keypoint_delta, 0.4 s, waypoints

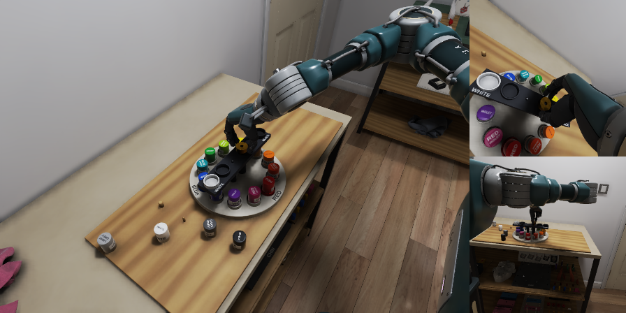R 12 480 526, 0 100 0, -74 0 67, 35, tips 13 22 124, 23 71 126, 6 71 125, -10 42 57, -22 41 51. Base. Camera 609, -1 71 71, 100 1 0

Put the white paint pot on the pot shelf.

R487478486512500491489500510t502493500i501508499m500508500r500499506l501497508 B500500500
